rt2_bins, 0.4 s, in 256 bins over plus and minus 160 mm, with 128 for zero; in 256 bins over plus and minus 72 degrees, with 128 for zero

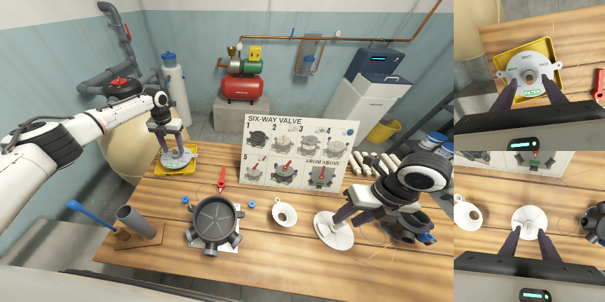R 378 -331 93, 0 0 -100, 0 -100 0, 46. L 596 332 83, 0 0 -100, 3 -100 0, 66. Base. Head 9 46. Camera 149 13 588, 69 11 -72, 16 -99 0

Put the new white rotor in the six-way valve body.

0 128 128 102 127 127 128 243 128 128 128 128 128 128 124 128 128 128 128 128
